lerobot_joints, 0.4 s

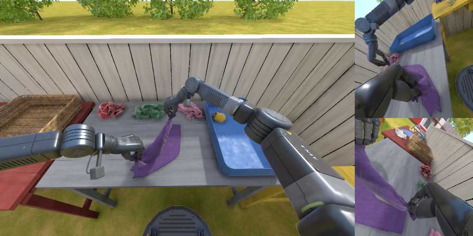R joints 79 13 -74 62 96 -62 -40, 570 36 928, 1 5 -100, 18 98 5, 0, tips 15 40 125, 22 50 126, 5 50 126, -12 47 122, -28 49 110. L joints 98 72 -110 139 71 -41 15, 321 161 926, 1 -3 -100, -54 84 -3, 0, tips 14 -37 125, 21 -50 126, 3 -48 125, -13 -47 121, -28 -49 109. Torso joints 294. Base. Head 0 43. Camera 96 -1 1386, 70 0 -71, 0 -100 0
{"right_j1.pos": 78.6, "right_j2.pos": 13.4, "right_j3.pos": -74.2, "right_j4.pos": 61.5, "right_j5.pos": 96.4, "right_j6.pos": -61.7, "right_j7.pos": -39.5, "right_grip.pos": 0, "right_thumb_x.pos": 14.7, "right_thumb_y.pos": 39.9, "right_thumb_z.pos": 124.6, "right_index_x.pos": 21.5, "right_index_y.pos": 50.1, "right_index_z.pos": 125.6, "right_middle_x.pos": 4.5, "right_middle_y.pos": 50.0, "right_middle_z.pos": 125.7, "right_ring_x.pos": -12.4, "right_ring_y.pos": 47.3, "right_ring_z.pos": 121.9, "right_little_x.pos": -27.6, "right_little_y.pos": 49.3, "right_little_z.pos": 109.6, "left_j1.pos": 98.2, "left_j2.pos": 71.9, "left_j3.pos": -110.0, "left_j4.pos": 138.7, "left_j5.pos": 71.0, "left_j6.pos": -41.3, "left_j7.pos": 15.0, "left_grip.pos": 0, "left_thumb_x.pos": 13.9, "left_thumb_y.pos": -36.9, "left_thumb_z.pos": 124.9, "left_index_x.pos": 21.3, "left_index_y.pos": -49.9, "left_index_z.pos": 125.5, "left_middle_x.pos": 2.9, "left_middle_y.pos": -47.5, "left_middle_z.pos": 125.4, "left_ring_x.pos": -12.7, "left_ring_y.pos": -47.1, "left_ring_z.pos": 121.4, "left_little_x.pos": -27.5, "left_little_y.pos": -48.7, "left_little_z.pos": 109.2, "t1.pos": 293.5, "forward.pos": 0.0, "left.pos": 0.0, "turn_left.pos": 0.0, "pan.pos": 0.0, "tilt.pos": 42.9}

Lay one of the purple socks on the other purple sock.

{"right_j1.pos": 78.7, "right_j2.pos": 13.3, "right_j3.pos": -74.2, "right_j4.pos": 61.4, "right_j5.pos": 96.3, "right_j6.pos": -61.7, "right_j7.pos": -39.4, "right_grip.pos": 0, "right_thumb_x.pos": 19.9, "right_thumb_y.pos": 74.8, "right_thumb_z.pos": 106.0, "right_index_x.pos": 19.1, "right_index_y.pos": 29.3, "right_index_z.pos": 115.6, "right_middle_x.pos": 4.9, "right_middle_y.pos": 40.0, "right_middle_z.pos": 120.4, "right_ring_x.pos": -12.4, "right_ring_y.pos": 47.2, "right_ring_z.pos": 122.0, "right_little_x.pos": -27.8, "right_little_y.pos": 49.6, "right_little_z.pos": 109.6, "left_j1.pos": 98.2, "left_j2.pos": 72.2, "left_j3.pos": -110.0, "left_j4.pos": 138.7, "left_j5.pos": 71.3, "left_j6.pos": -41.1, "left_j7.pos": 14.6, "left_grip.pos": 0, "left_thumb_x.pos": 19.5, "left_thumb_y.pos": -74.5, "left_thumb_z.pos": 105.8, "left_index_x.pos": 18.9, "left_index_y.pos": -28.6, "left_index_z.pos": 115.4, "left_middle_x.pos": 5.2, "left_middle_y.pos": -37.0, "left_middle_z.pos": 119.5, "left_ring_x.pos": -12.7, "left_ring_y.pos": -47.9, "left_ring_z.pos": 121.4, "left_little_x.pos": -27.5, "left_little_y.pos": -49.5, "left_little_z.pos": 109.1, "t1.pos": 293.6, "forward.pos": 0.3, "left.pos": -61.7, "turn_left.pos": 0.0, "pan.pos": 0.0, "tilt.pos": 42.9}
